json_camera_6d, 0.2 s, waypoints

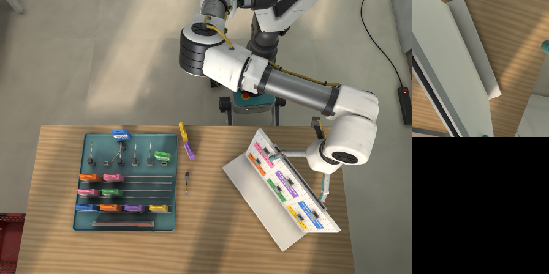R 278 88 869, 0 28 96, 95 29 -9, 175, tips 0 -93 200, 83 48 200, -84 58 197. Base. Camera 1139, 0 -30 -95
{"arm": {"position": [0.278, 0.088, 0.869], "rotation": [0.299, -0.918, 0.262, 0.954, 0.287, -0.086], "gripper": 0.175, "thumb": [0.000, -0.093, 0.200], "index": [0.083, 0.048, 0.200], "middle": [-0.084, 0.058, 0.197]}, "base": [0.000, 0.000, 0.000]}

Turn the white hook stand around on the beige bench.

{"arm": {"position": [0.277, 0.088, 0.864], "rotation": [0.411, -0.871, 0.270, 0.911, 0.393, -0.120], "gripper": 0.175, "thumb": [0.000, -0.089, 0.202], "index": [0.083, 0.048, 0.200], "middle": [-0.117, 0.036, 0.186]}, "base": [0.000, 0.000, 0.000]}
